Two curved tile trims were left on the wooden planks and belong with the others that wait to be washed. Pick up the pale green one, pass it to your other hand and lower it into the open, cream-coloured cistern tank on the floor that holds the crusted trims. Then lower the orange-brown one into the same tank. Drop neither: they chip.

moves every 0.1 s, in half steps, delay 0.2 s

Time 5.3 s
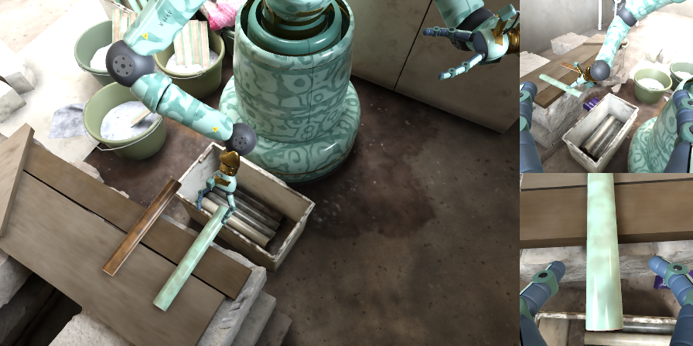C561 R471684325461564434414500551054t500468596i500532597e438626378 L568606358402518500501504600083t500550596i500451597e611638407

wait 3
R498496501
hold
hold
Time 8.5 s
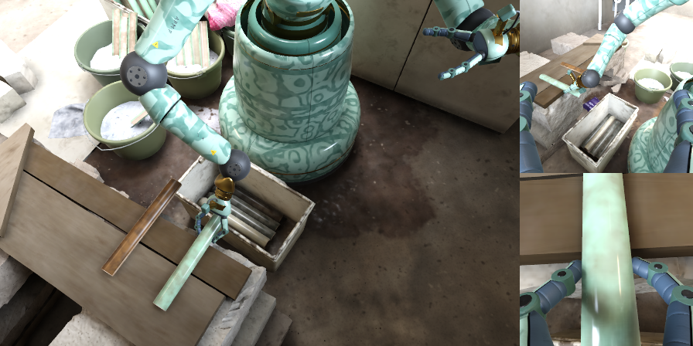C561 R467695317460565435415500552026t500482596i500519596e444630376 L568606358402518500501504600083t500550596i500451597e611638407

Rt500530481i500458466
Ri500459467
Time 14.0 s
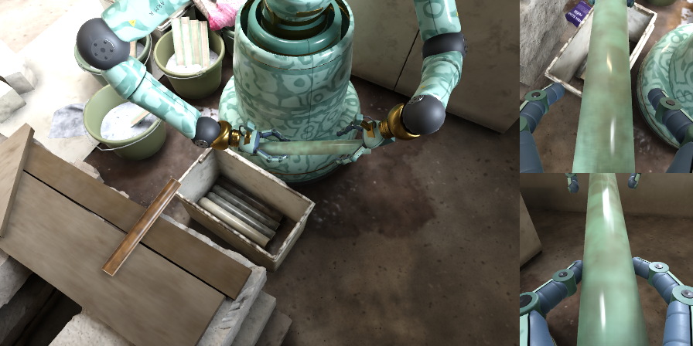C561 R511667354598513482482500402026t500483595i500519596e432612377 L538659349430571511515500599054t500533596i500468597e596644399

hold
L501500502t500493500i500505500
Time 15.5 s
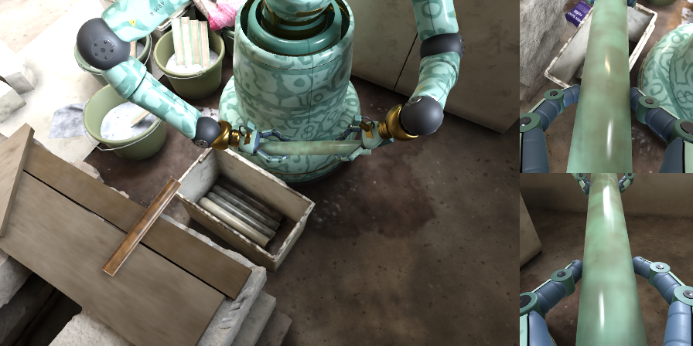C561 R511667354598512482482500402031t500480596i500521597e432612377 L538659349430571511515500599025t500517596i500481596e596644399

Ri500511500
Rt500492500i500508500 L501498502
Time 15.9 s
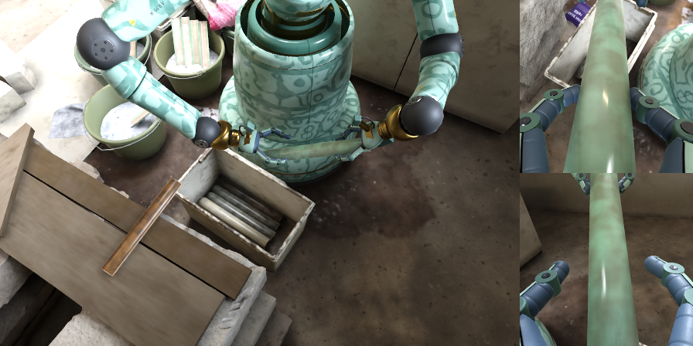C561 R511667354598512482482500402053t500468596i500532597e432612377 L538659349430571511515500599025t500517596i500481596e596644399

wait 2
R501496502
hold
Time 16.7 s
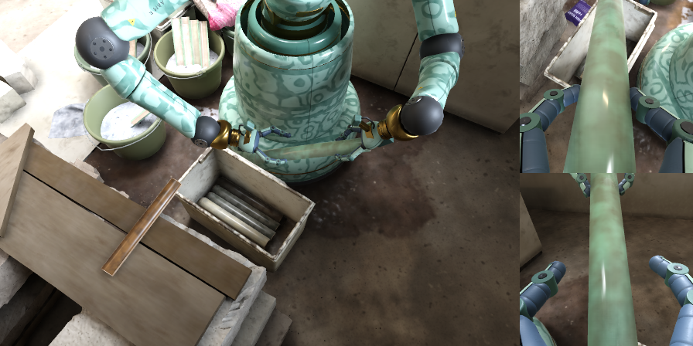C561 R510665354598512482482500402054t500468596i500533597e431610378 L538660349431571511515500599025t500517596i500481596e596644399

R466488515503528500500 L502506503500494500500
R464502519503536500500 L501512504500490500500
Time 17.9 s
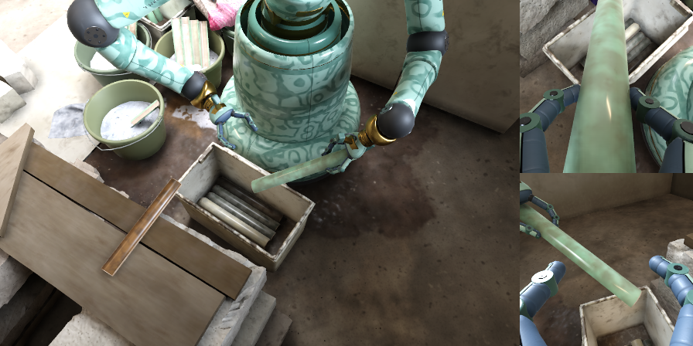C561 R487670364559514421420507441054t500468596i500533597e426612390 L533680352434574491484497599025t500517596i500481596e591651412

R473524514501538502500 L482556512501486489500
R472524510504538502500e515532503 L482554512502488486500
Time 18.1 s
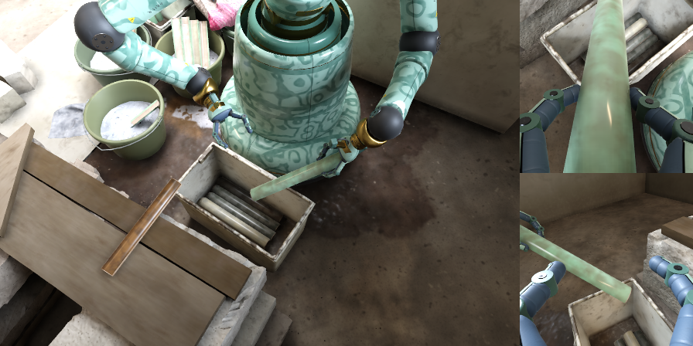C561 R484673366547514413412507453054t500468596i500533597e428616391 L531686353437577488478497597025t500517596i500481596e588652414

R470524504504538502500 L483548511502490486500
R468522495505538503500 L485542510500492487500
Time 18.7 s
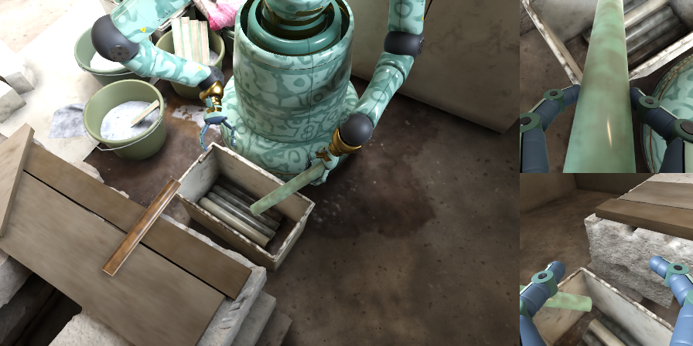C561 R472680364507523403400505494054t500468596i500533597e430622392 L527701355449584483468499595025t500517596i500481596e581655416

R445502459522530503500 L500500503499498498500
R442498459526530500500 L501498502
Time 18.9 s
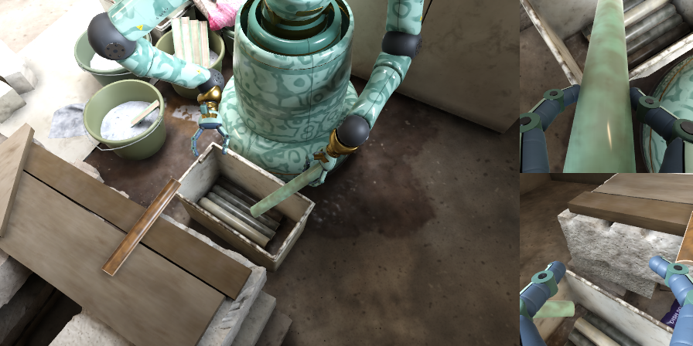C561 R466681360495531405400503506054t500468596i500533597e429619391 L526702356450585483467500594025t500517596i500481596e581655416

R441498458524530499500
R442500459525530496500
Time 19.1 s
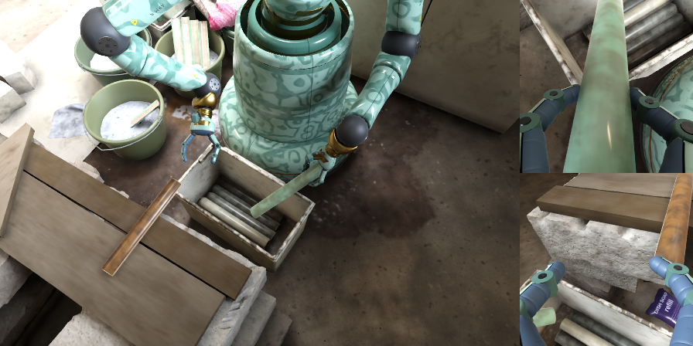C561 R460681355485539409402502518054t500468596i500533597e427615390 L526702356451585482466500594025t500517596i500481596e581655416

R443502463525530496500
R447504465523530494500
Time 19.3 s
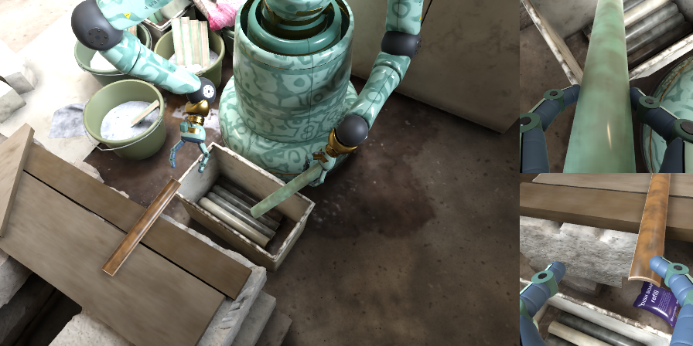C561 R453681351476548416404501529054t500468596i500533597e426611389 L526702356451585482466500594025t500517596i500481596e581655416

R454506468522528493500
R466508476518524491500
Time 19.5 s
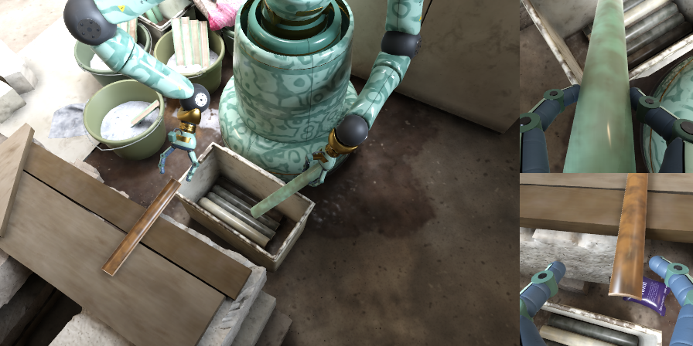C561 R447682347468555423408500539054t500468596i500533597e425607388 L526702356451585482466500594025t500517596i500481596e581655416

R479508483512518493500
R491506492506510498500
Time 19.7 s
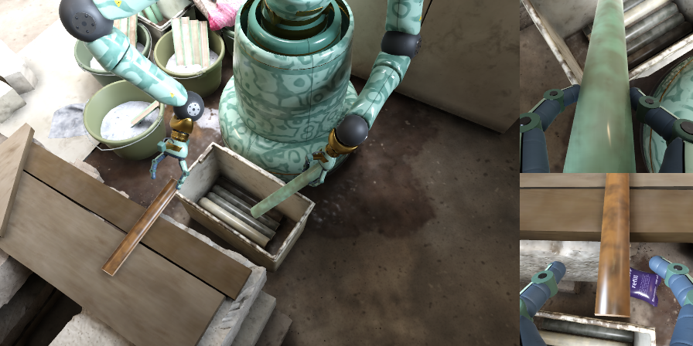C561 R443683344463562431412500547054t500468596i500533597e425606388 L526702356451585482466500594025t500517596i500481596e581655416

R499502498502504499500
hold
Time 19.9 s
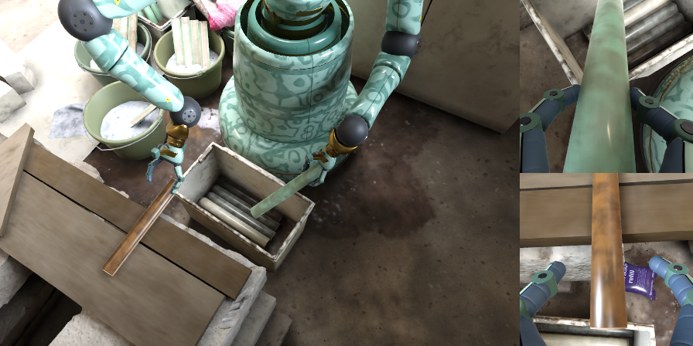C561 R442684343461564434414500551054t500468596i500533597e425606387 L526702356451585482466500594025t500517596i500481596e581655416

hold
L500498500e508498491
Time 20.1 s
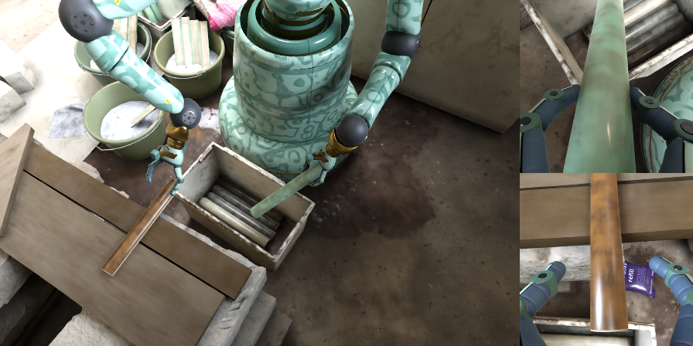C561 R442684343461564434414500552054t500468596i500533597e425606387 L526702356451585482466500594025t500517596i500481596e581655416

Le530488474
Le548478457
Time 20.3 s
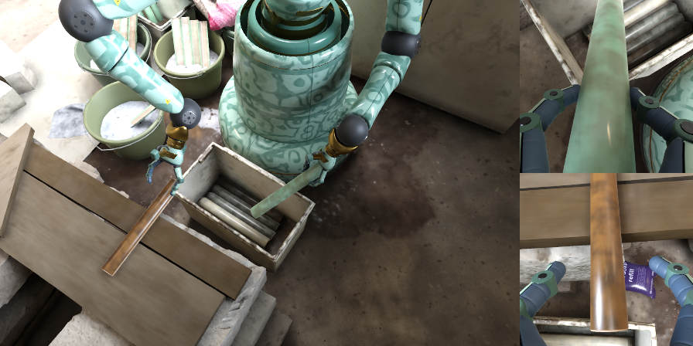C561 R442685343461564434414500552054t500468596i500533597e425606387 L526702356451585482466500594025t500517596i500481596e581655416

Le549472449
Le543468448
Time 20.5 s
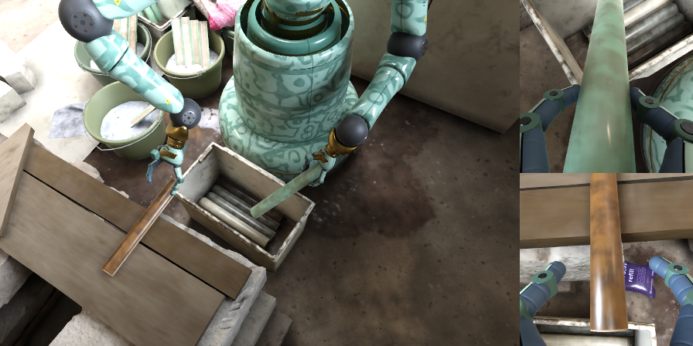C561 R442684343461564434414500552054t500468596i500533597e425606387 L526702356451585482466500594025t500517596i500481596e586652412

Le535466447
Le529462446
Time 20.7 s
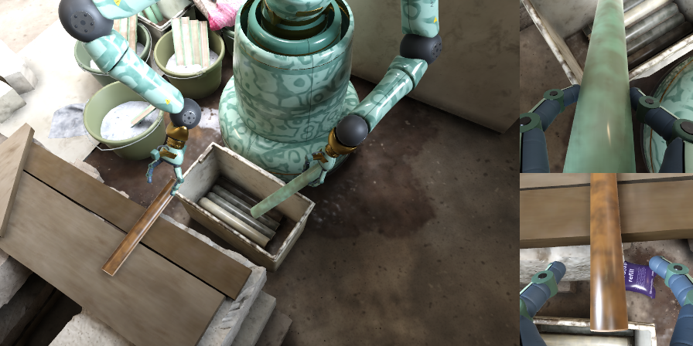C561 R442684343461564434414500552054t500468596i500533597e425606387 L526702356451585482466500594025t500517596i500481596e591649406

Le523460446
Le518460445
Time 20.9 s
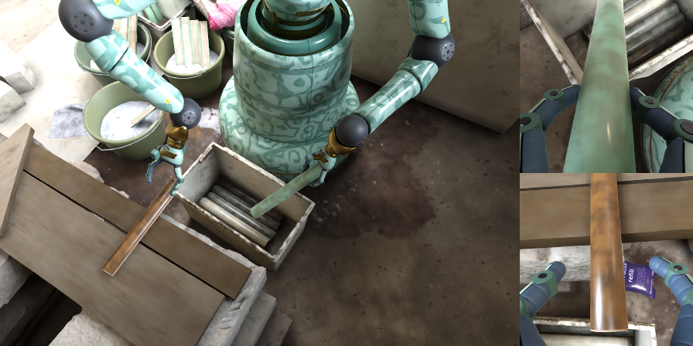C561 R442684343461564434414500552054t500468596i500533597e425606387 L526702356451585482466500594025t500517596i500481596e594645401

L498496501e511458446
L500502503501498502500e502468458
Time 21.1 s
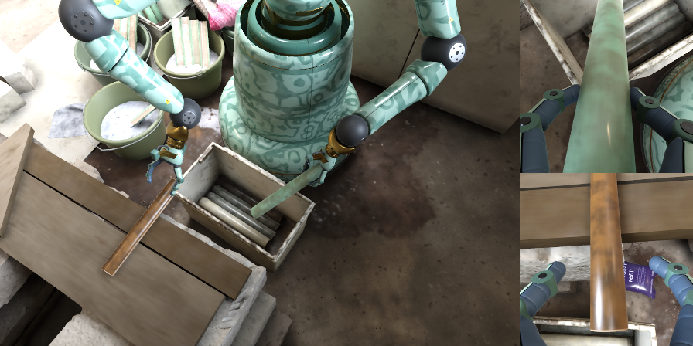C561 R442685343461564434414500552054t500468596i500533597e425606387 L526702356451585482466500594025t500517596i500481596e597641395

L497516505506490501500e491492482
L493532511511482501500
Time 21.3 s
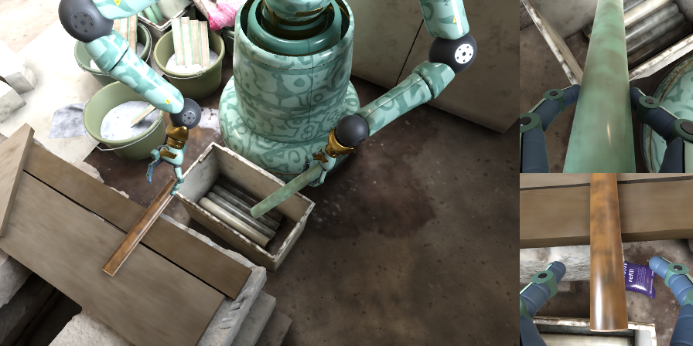C561 R442684343461564434414500552054t500468596i500533597e425606387 L526702356451585482465500594025t500517596i500481596e597637390

L488544514516476500500
L485552517518470501500
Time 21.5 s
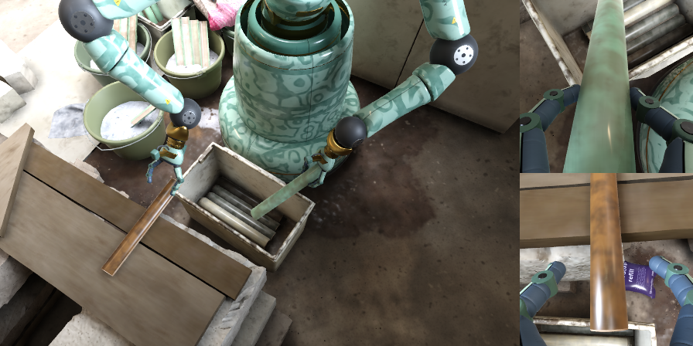C561 R442685343461564434414500552054t500468596i500533597e425606387 L526706357452586482459496591025t500517596i500481596e595639390

L486556518518468501500
L487556516517470499500
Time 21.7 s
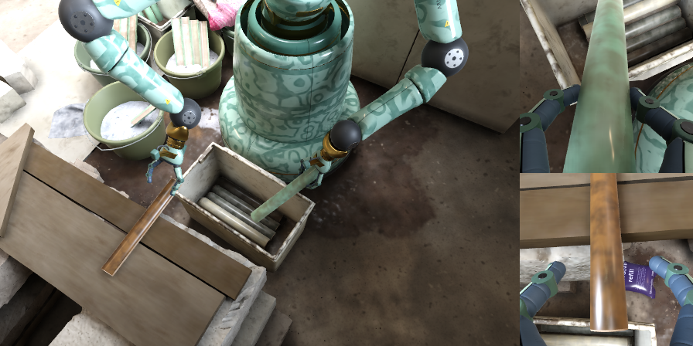C561 R442684343461564434414500552054t500468596i500533597e425606387 L524713359454587483447488584025t500517596i500481596e591642392

L484554512514472499500
L478554507508474497500e438518508
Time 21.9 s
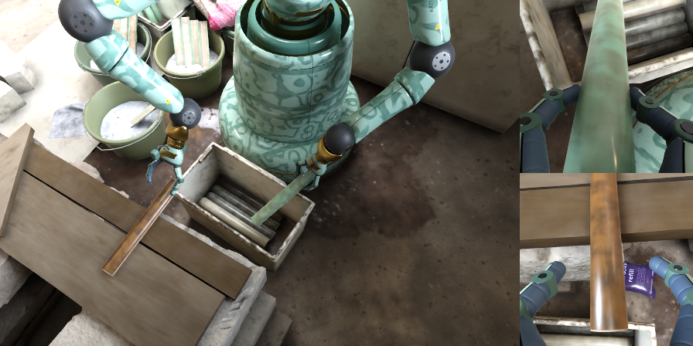C561 R442684343461564434414500552054t500468596i500533597e425606387 L522720360456588484438483577025t500517596i500481596e586645395

L469554499501480492500
L465546495495486491500
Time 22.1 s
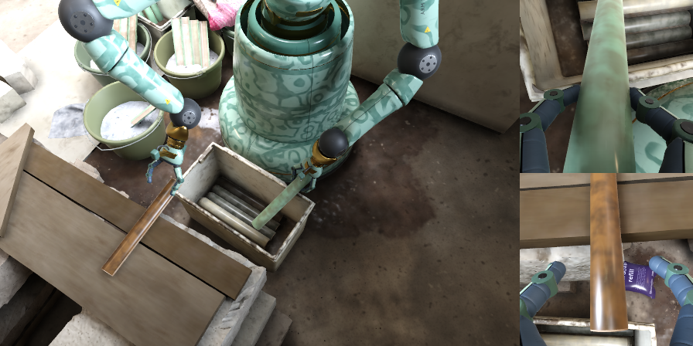C561 R442684343461564434414500552054t500468596i500533597e425606387 L520724361458589483433482572025t500517596i500481596e580647396

L472536494495490491500
L479526493497492492500
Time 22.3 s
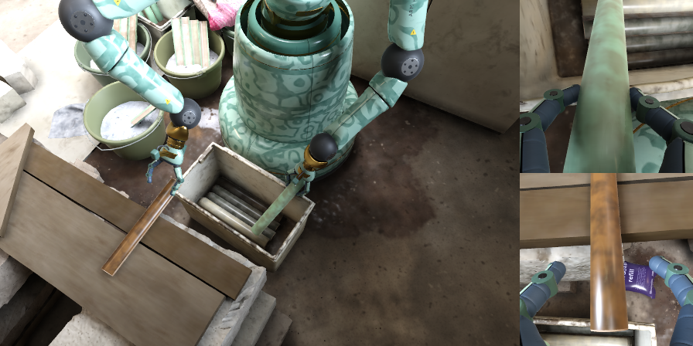C561 R442685343461564434414500552054t500468596i500533597e425606387 L516730360462590480428485568025t500517596i500481596e571649396

L485518494
L492514496498498497500
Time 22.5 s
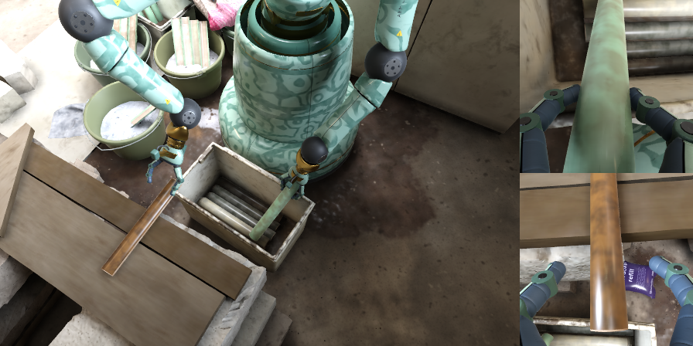C561 R442685343461564434414500552054t500468596i500533597e425606387 L514733359466591477426489566025t500517596i500481596e563649397

L495510497499498496500
L495506497
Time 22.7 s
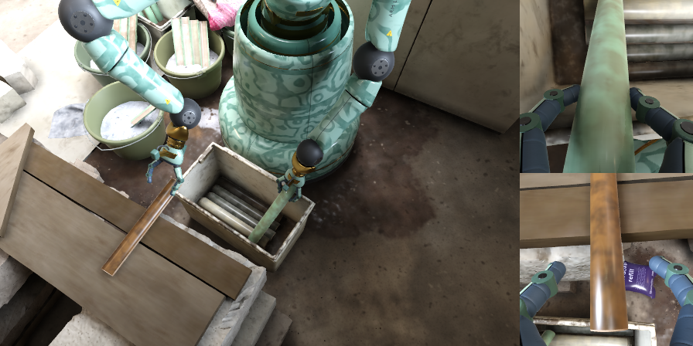C561 R442684343461564434414500552054t500468596i500533597e425606387 L513735358467592477425490566025t500517596i500481596e558648397

hold
hold
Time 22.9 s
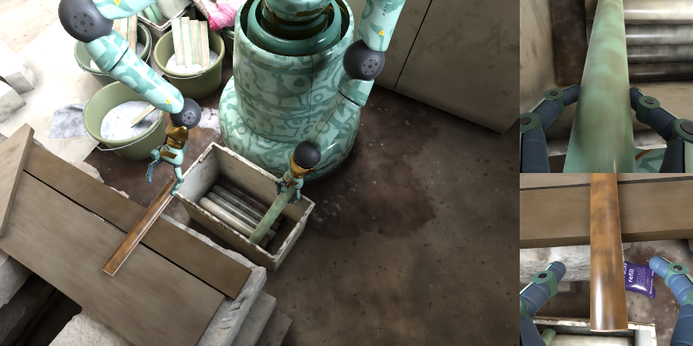C561 R442684343461564434414500552054t500468596i500533597e425606387 L512736358468592477425490565025t500517596i500481596e552647397

L501496502498498501500
hold
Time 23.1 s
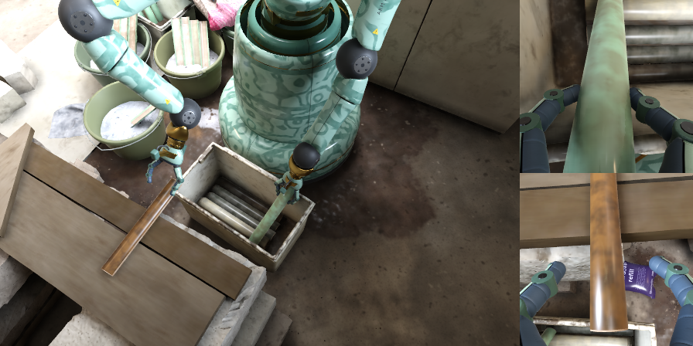C561 R442684343461564434414500552054t500468596i500533597e425606387 L512736358468592477425491565025t500517596i500481596e551646397

hold
hold
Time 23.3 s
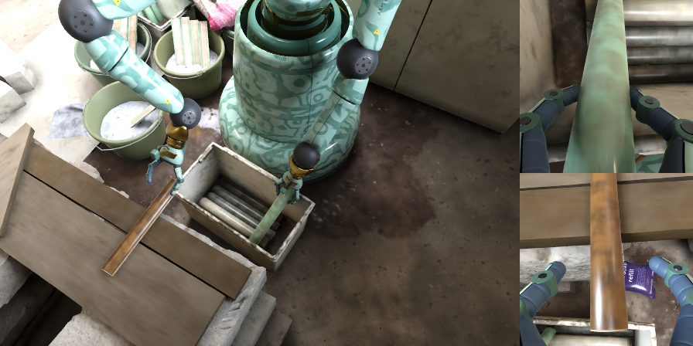C561 R442684343461564434414500552054t500468596i500533597e425606387 L512736358468592476424491565025t500517596i500481596e551647397

L502498503t500481492i500528487
Lt500497499i500506499
Lt500502500i500499500
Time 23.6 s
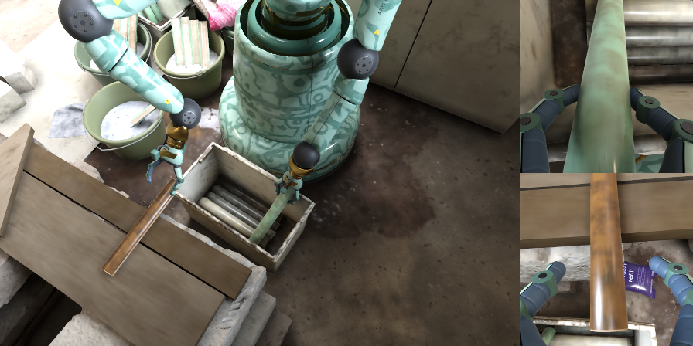C561 R442684343461564434414500552054t500468596i500533597e425606387 L512736358468592476424491565026t500517596i500481596e552647397

Lt500504500i500497500
Lt500508500i500493500
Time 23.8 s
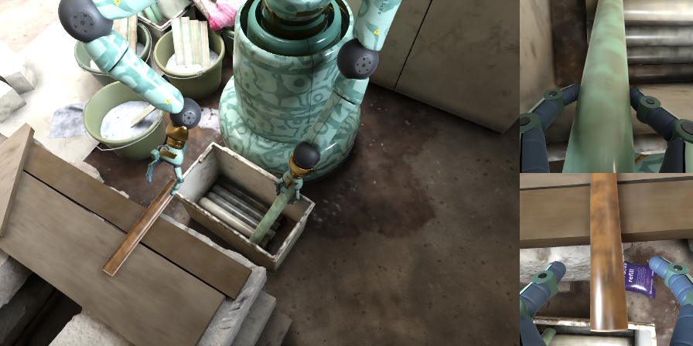C561 R442684343461564434414500552054t500468596i500533597e425606387 L512736358468592476424491565029t500519596i500479597e552647397

L501494502t500513500i500487499
L502480503t500510501i500490500
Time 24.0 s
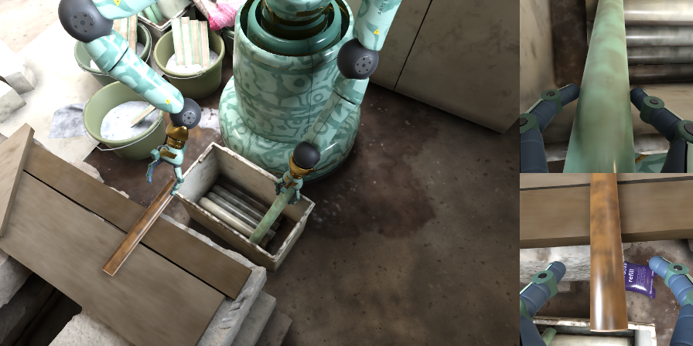C561 R442684343461564434414500552054t500468596i500533597e425606387 L512736358468592476424491565034t500522596i500477597e552647397

R500498500 L506462508500502500500i500494500
R496506495 L514438512498502501500i500499500
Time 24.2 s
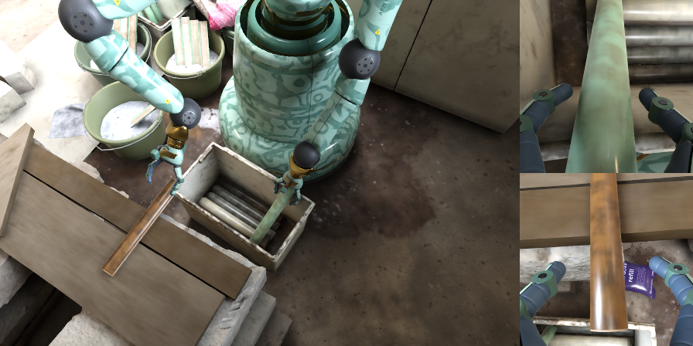C561 R442685343461564434414500552054t500468596i500533597e425606387 L512735358468592476424490565051t500531596i500469596e556647397

R492516486 L520418509495502504500
R489526480 L529408505491506505500
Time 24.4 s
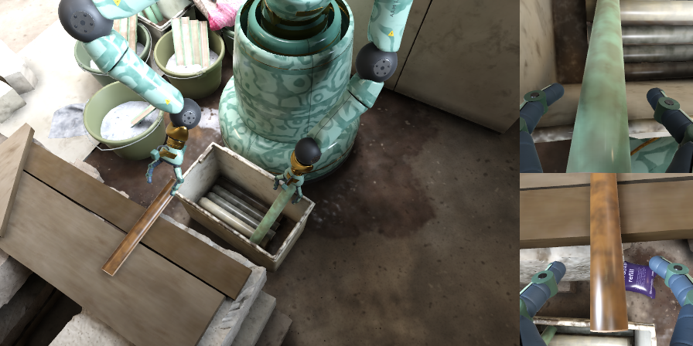C561 R441685342461564434414500552054t500468596i500533597e425606387 L514729359468592476425491565054t500532597i500468597e568648396

R487532477 L537406501486512508500
R485530478 L544408498482516512500
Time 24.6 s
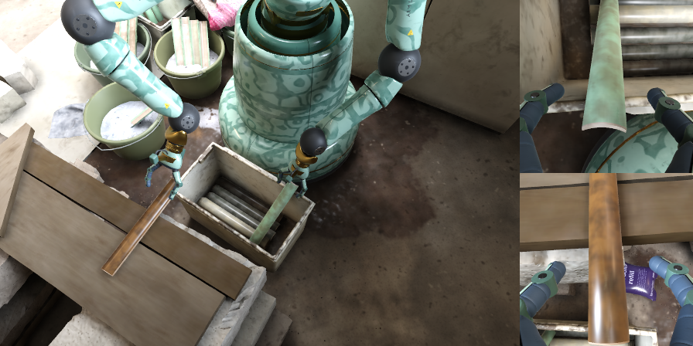C561 R440688340461564434414500552054t500468596i500533597e426608386 L517720359467591474426492567053t500532597i500468597e579647396

R488524482 L549412494480518513500
R492518486 L551416493480518513500
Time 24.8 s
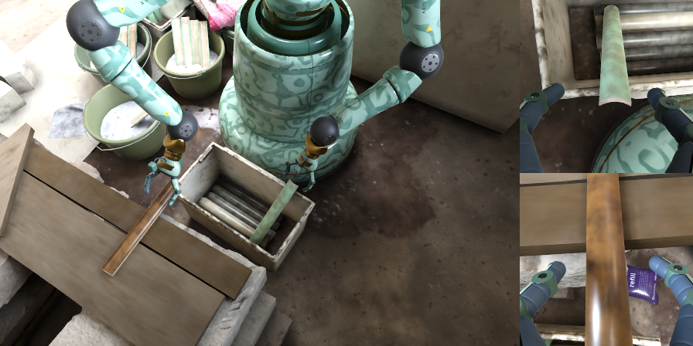C561 R439692338461564434414500552054t500468596i500533597e427611386 L522710359462587470430494571053t500532597i500468597e590645396

R494512489 L549418494480516513500
R498506494 L541432493483514511500
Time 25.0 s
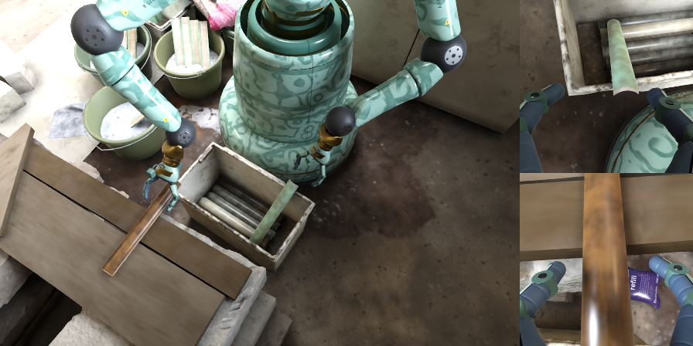C561 R437694336461564434414500552054t500468596i500533597e428613385 L529699358454582466436497577053t500532597i500468597e600640397

L532448495488510507500
L519470498492506503500
